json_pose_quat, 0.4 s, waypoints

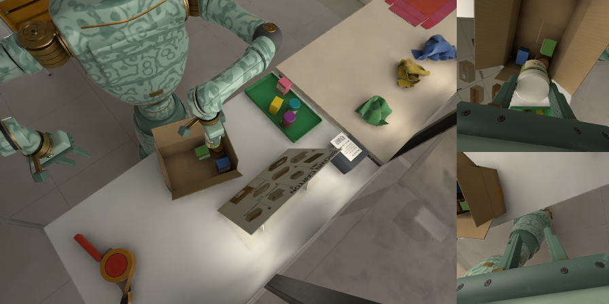R 358 -317 1042, 1 26 -97, -1 -97 -26, 40. L 479 83 1032, 1 9 -100, -100 9 0, 53. Base. Camera 811 -87 1765, -32 23 -92, 50 86 5
{"right": {"position": [0.358, -0.317, 1.042], "rotation": [0.131, -0.991, 0.006, -0.002], "gripper": 0.040}, "left": {"position": [0.479, 0.083, 1.032], "rotation": [0.032, -0.675, 0.737, 0.029], "gripper": 0.053}, "base": [0.000, 0.000, 0.000]}

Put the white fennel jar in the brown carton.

{"left": {"position": [0.499, 0.039, 0.968], "rotation": [0.035, -0.650, 0.759, 0.024], "gripper": 0.052}}
